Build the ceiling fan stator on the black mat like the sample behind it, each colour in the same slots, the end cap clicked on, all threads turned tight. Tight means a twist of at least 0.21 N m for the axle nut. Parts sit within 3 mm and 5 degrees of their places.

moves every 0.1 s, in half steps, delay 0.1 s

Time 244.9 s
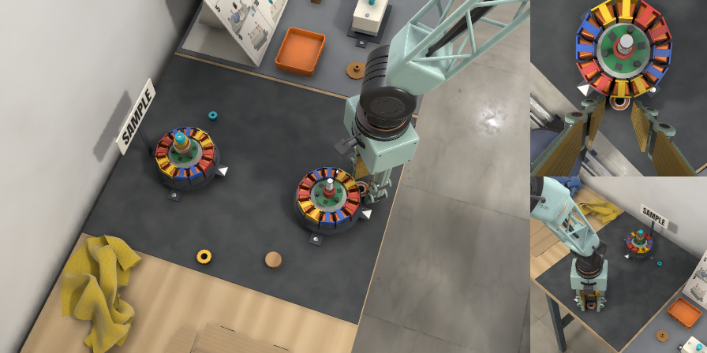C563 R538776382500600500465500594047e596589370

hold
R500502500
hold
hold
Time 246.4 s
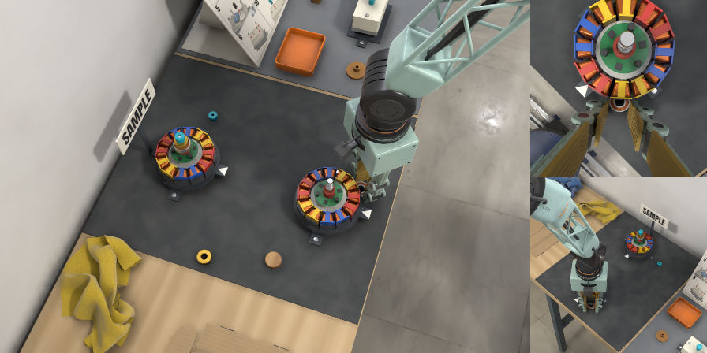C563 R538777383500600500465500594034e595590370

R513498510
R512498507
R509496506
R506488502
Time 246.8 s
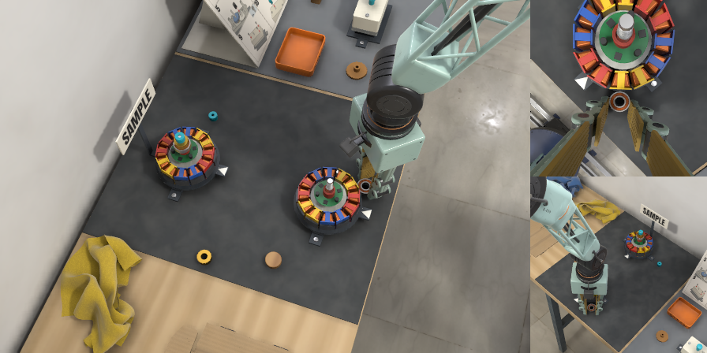C563 R541777384499600500465500594034e596589371

R502474501
R500450500
R500428500
R496410499
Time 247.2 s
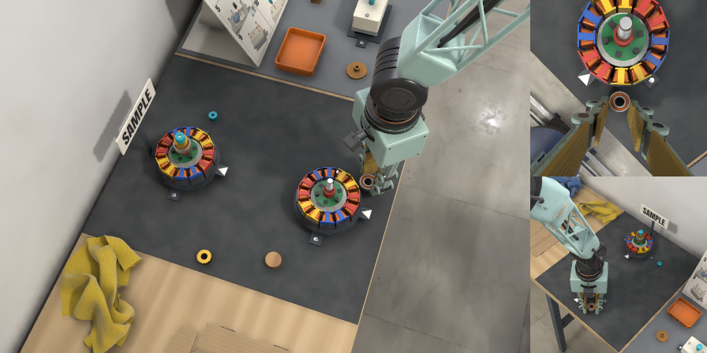C563 R541771384499600500465499594034e600585371

R489404496499500497500
R467414485
R444432473
R424460463
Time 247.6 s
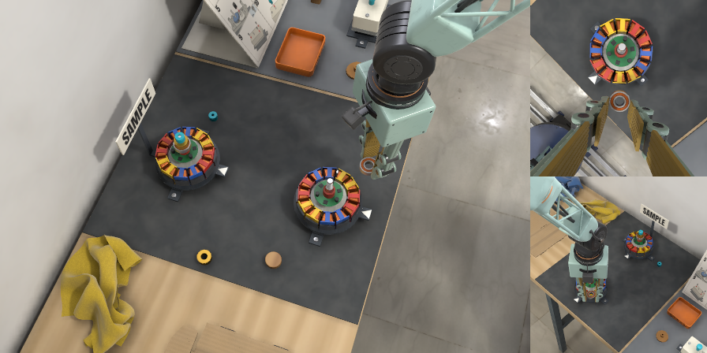C563 R538752383499600500465500594034e609574367

R421480462
R433496469
R459502479
R480502490
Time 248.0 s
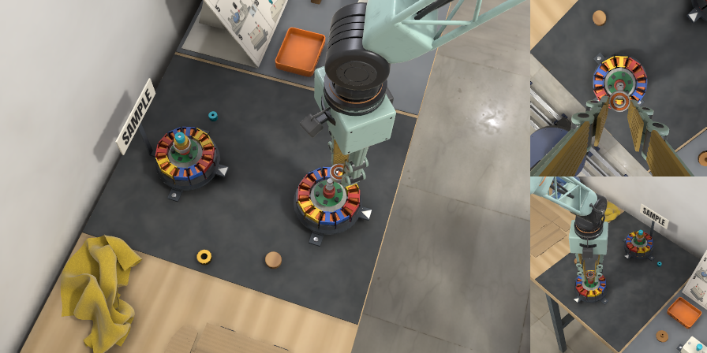C563 R523746376502600501465500594034e604578362

hold
hold
hold
R498504499
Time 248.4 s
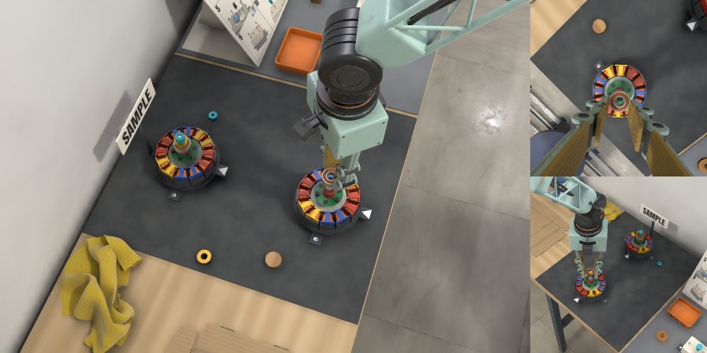C563 R521746375500600500465500594034e604578361

R498508499
R498510499
R500510500
R500514500
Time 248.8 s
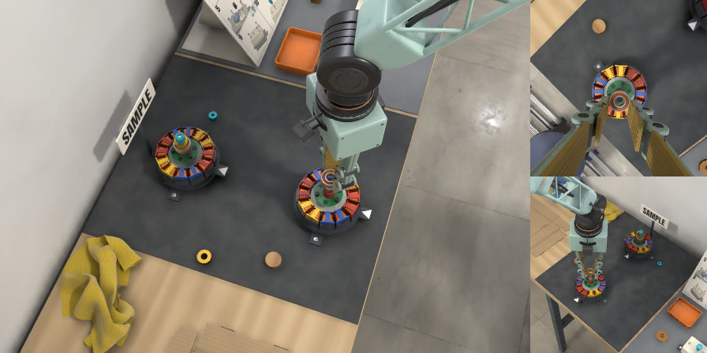C563 R521747374500600500465500594034e603579361

R500520500
R500526500
R500530500
R500528500
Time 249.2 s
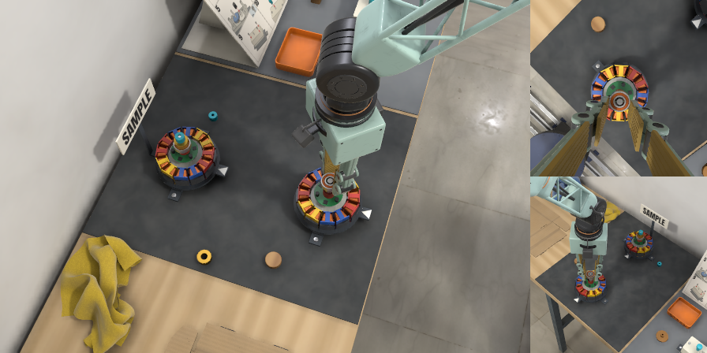C563 R521752374501600500465500594034e601581362

R500524500
R500516500
R500510500
hold
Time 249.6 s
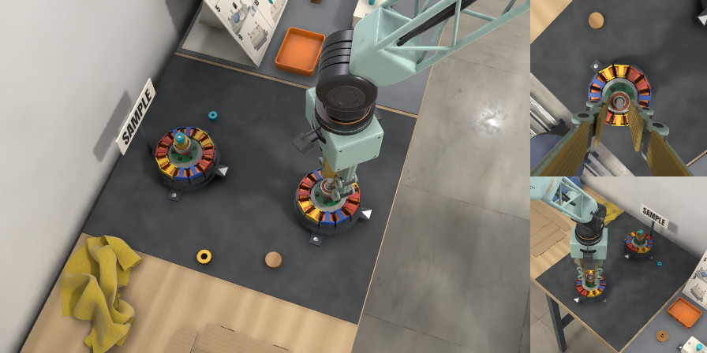C563 R521757374500600500465500594034e598584362

R500502500
R500502500500500500500
hold
R500502500500500500511
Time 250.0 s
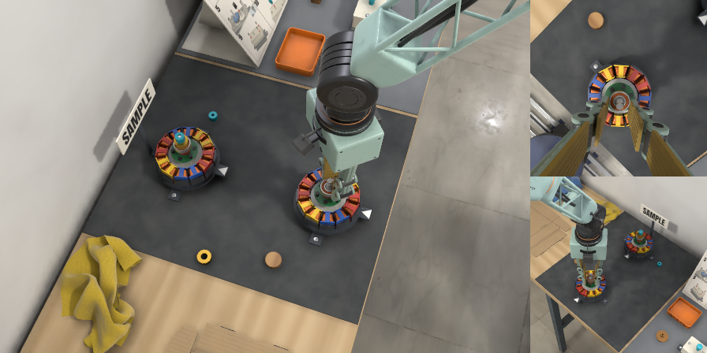C563 R521757374500600500465500594034e598584362

hold
hold
hold
hold
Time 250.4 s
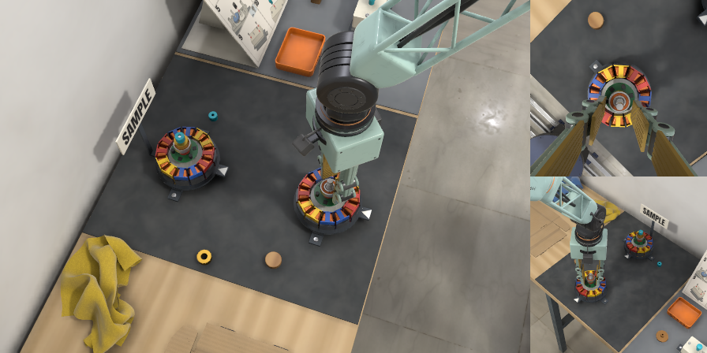C563 R521757374500600500465500594045e598584362

hold
R500490500500500500495
R500480500
R500474500
R496478499500498500500
R482488491500492500500
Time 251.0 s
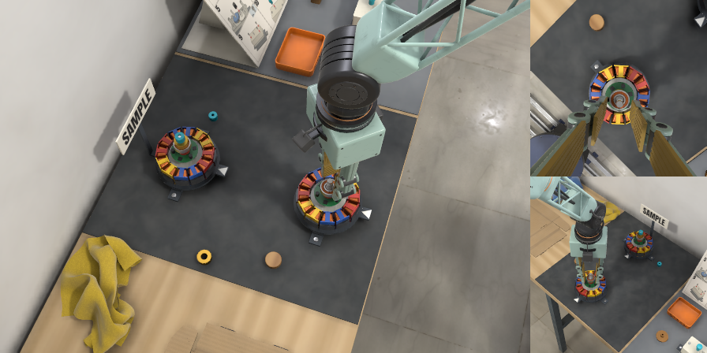C563 R521754374500600500465500594041e600582362

R462498483500482500500
R436502472501470498500
R413502465500460500500
R397500457500452500500
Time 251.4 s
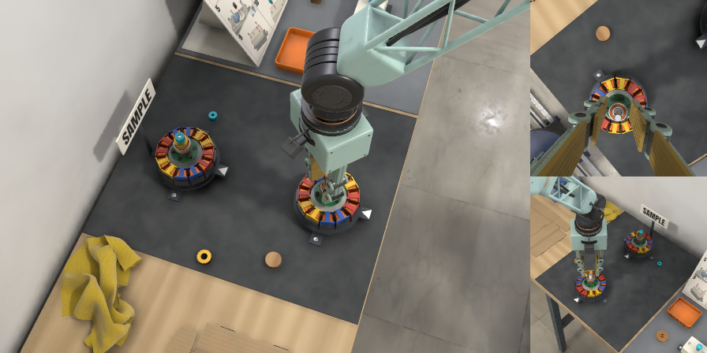C563 R513752371500600500453500588040e597586359

R387504453499448502500
R386508452499448502500
R386516452500448504500
R388536451500448506500
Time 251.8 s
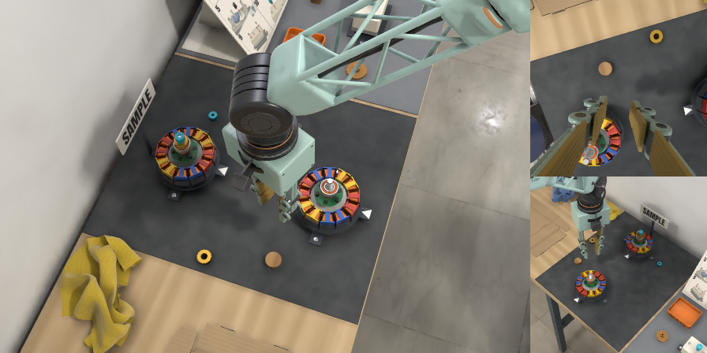C563 R490752361502600500424502565040e585601353

R389554454498450506500
R396570458498454506500
R409574464500458506500
R436558472499470508500
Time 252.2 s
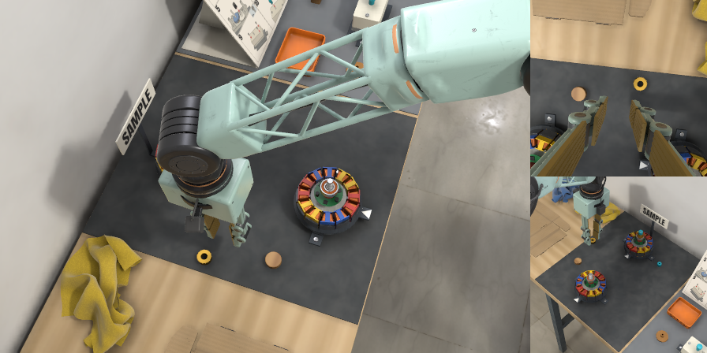C563 R467762351503600500405503532040e570626348

R458538481499482508500
R481516494499492508500
R492506499
hold
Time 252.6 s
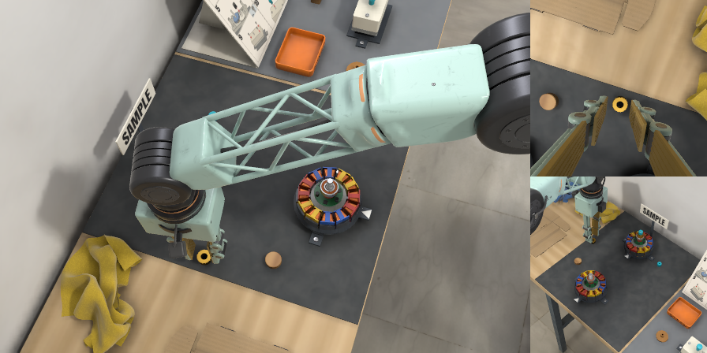C563 R457771346502600500401502516040e565641345

hold
R499510502
R499520502
R499526502
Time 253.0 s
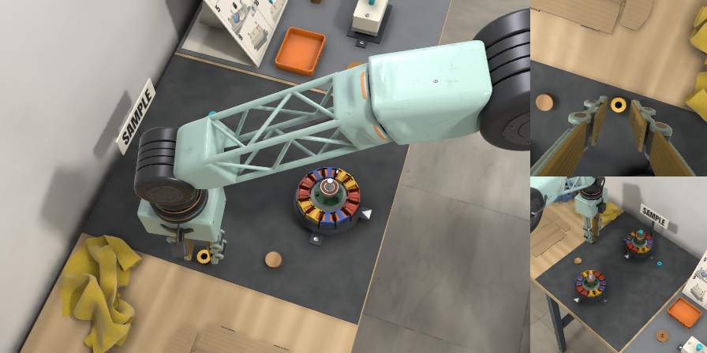C563 R457771347500600500401500516040e565640345

R500526500
R500518500
R500510500
hold
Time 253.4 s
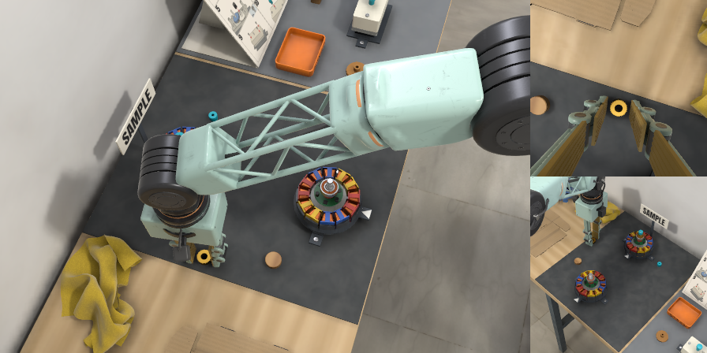C563 R457777347500600500401500517040e564643345

R500502500
hold
hold
R500498500500500500477
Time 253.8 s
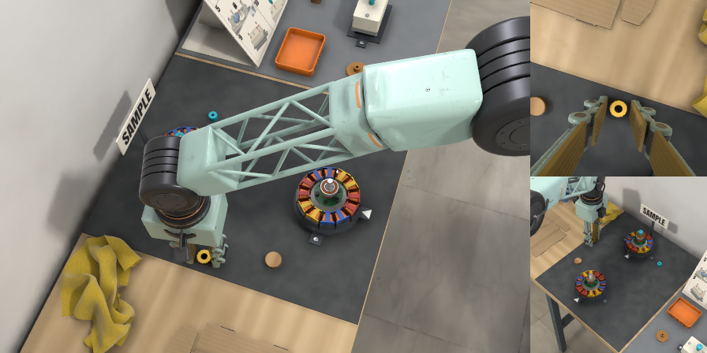C563 R457778347500600500401500517040e564643345

hold
hold
hold
hold
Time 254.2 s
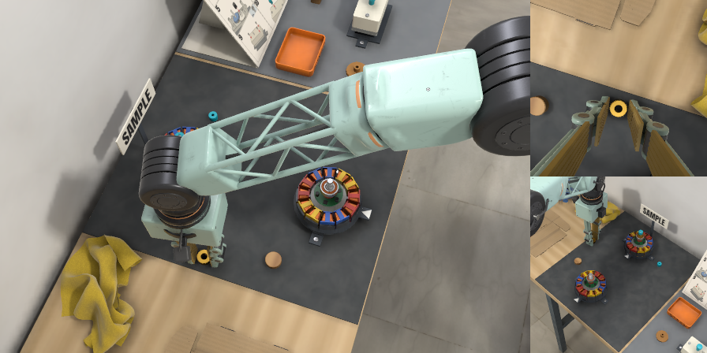C563 R457777347500600500401500517027e564643345

hold
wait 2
R500492500
R504478501500498500500
R517454507500490500500
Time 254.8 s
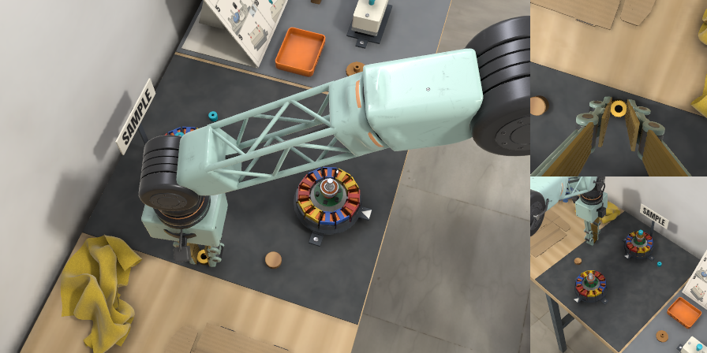C563 R457777347500600500401500517025e564642345

R535434516500480500500
R557420525501466498500
R575412532499456497500
R590416538500448496500
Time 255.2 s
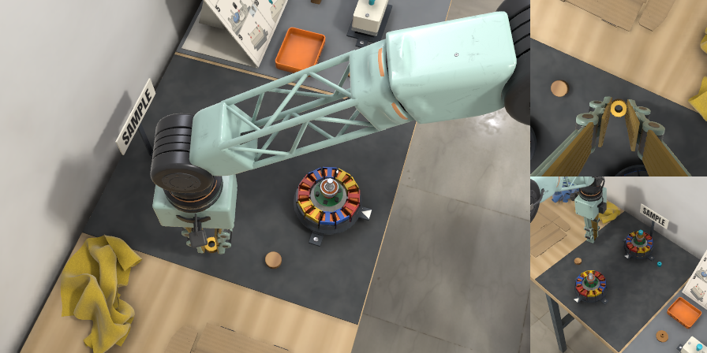C563 R464764350498600500400498501025e570626347

R601424543500442494500
R607444545500438494500
R611460546500436494500
R609480546502436494500
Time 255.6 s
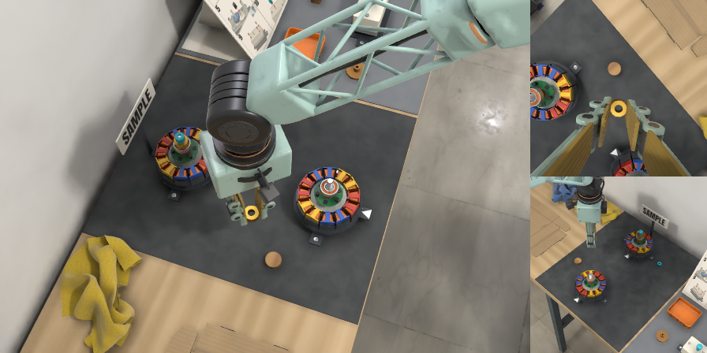C563 R485749359497600500408497460025e586599352

R610494548503436493500
R601498545500440494500
R588500539500448494500
R564500528500462494500
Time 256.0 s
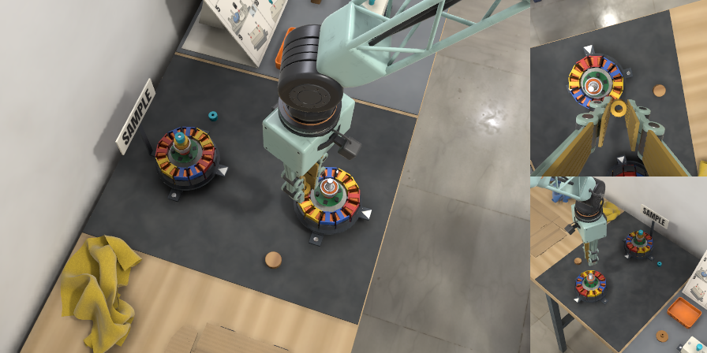C563 R508746369497600500437498423025e598584358

R543502517502476494500
R520502510502486494500
R507502503
R500502500
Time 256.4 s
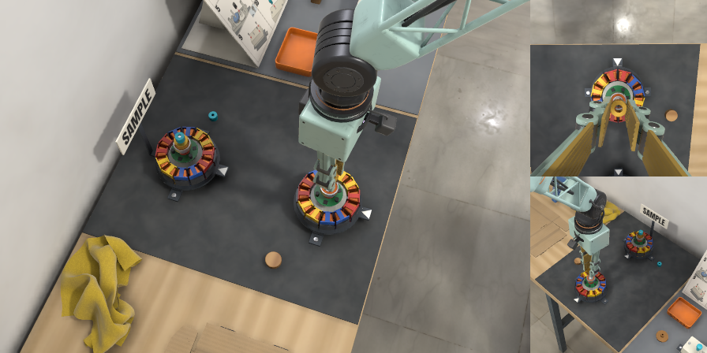C563 R518746373499600500454499411025e603579361

hold
hold
R500502500
R498506499
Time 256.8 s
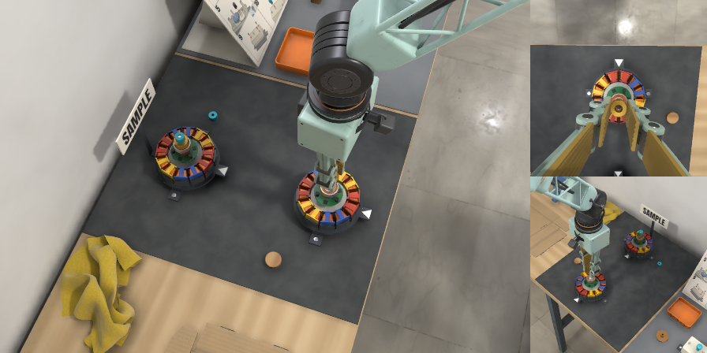C563 R518746373500600500455500411025e602580361

R498508499
R500508500
R500510500
R500516500499500502500
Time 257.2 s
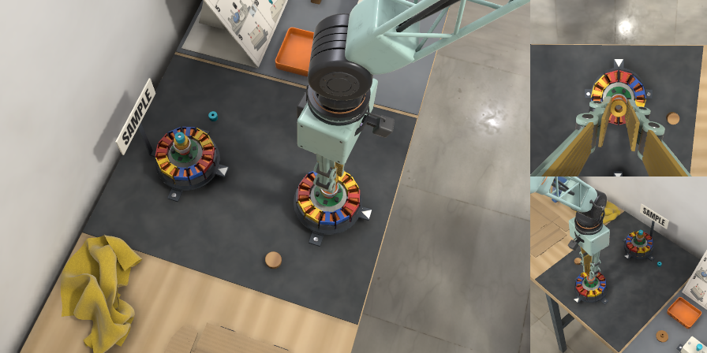C563 R518748373500600500455500411025e601581361

R500520500
R500520500
R500516500
R500510500
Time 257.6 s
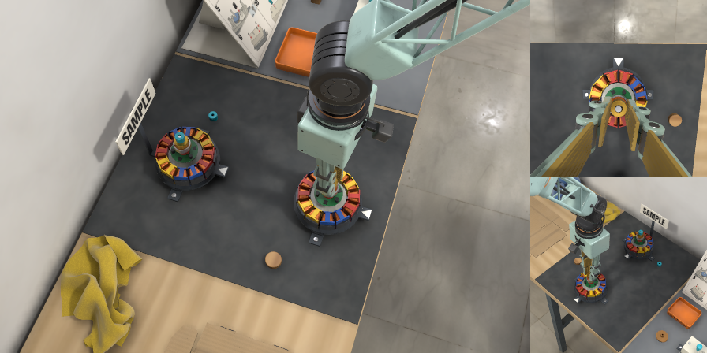C563 R518752373500600500455500411025e600583361

hold
R500502500
hold
hold
R500502500500534500500
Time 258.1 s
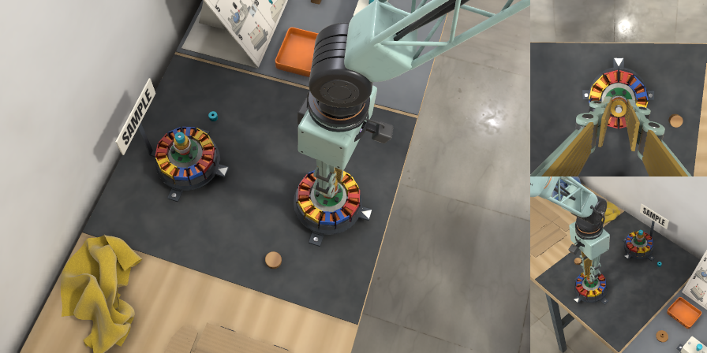C563 R518753373500600500455500411025e599583361

R500502500500570500500
R500502500500582500500
R500502500500582500500
R500502500500582500500
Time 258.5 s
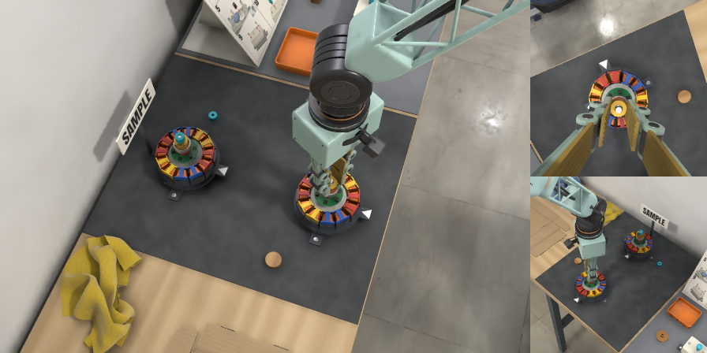C563 R518753373500600500418500442025e599583361

R500502500500582500500
R500502500500582500500
R500502500500582500500
R500502500500582500500
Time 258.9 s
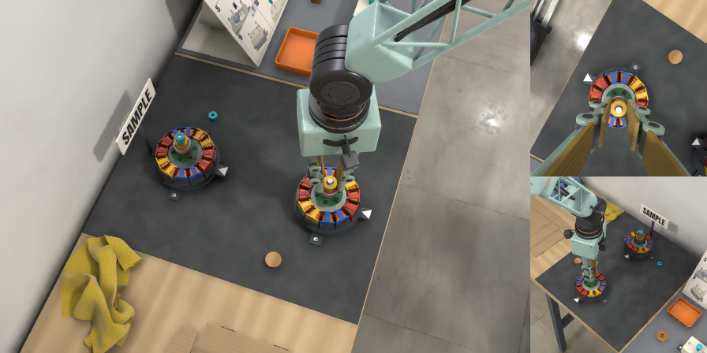C563 R518753373500600500400500501025e599583361

R500502500500582500500
R500502500500582500500
R500502500500580500500
R500502500500582500500
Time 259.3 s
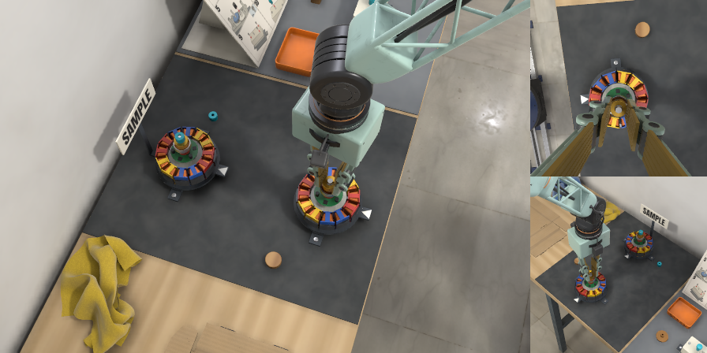C563 R518753373500600500419500559025e599583361

R500502500500582500500
R500502500500582500500
R500502500500582500500
R500502500500582500500
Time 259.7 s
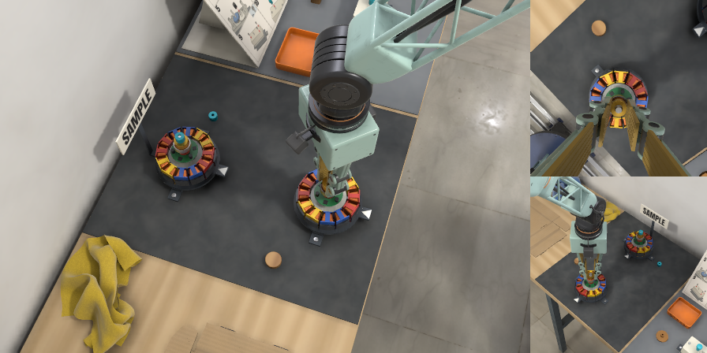C563 R518753373500600500469500595025e599583361

R500502500500582500500
R500502500500582500500
R500502500500580500500
R500502500499580502500
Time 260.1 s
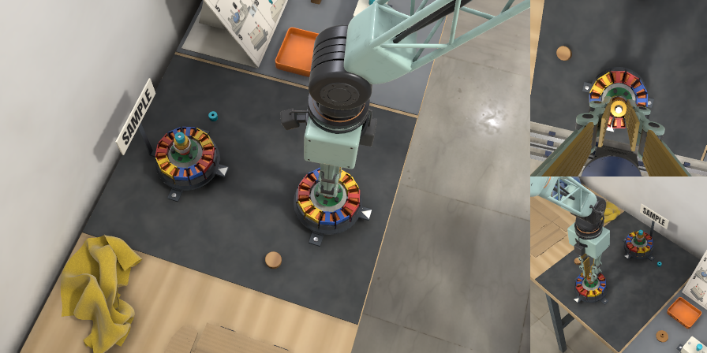C563 R518753373500600500530500595025e599583361

R500502500500582500500
R500502500500582500500
R500502500500582500500
R500502500499582502500
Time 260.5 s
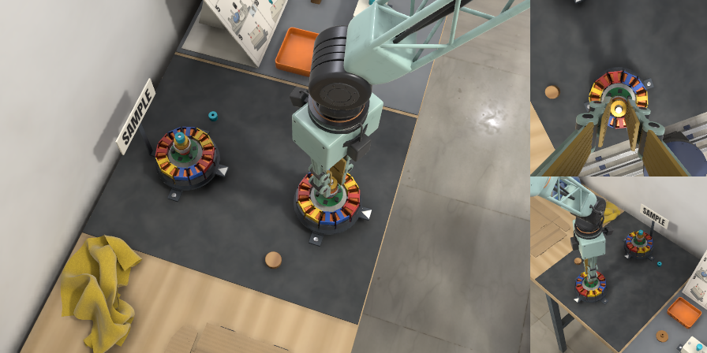C563 R518753373500600501580500560025e599583361

R500502500500582500500
R500502500500582500500
R500502500499582502500
R500502500499580502500
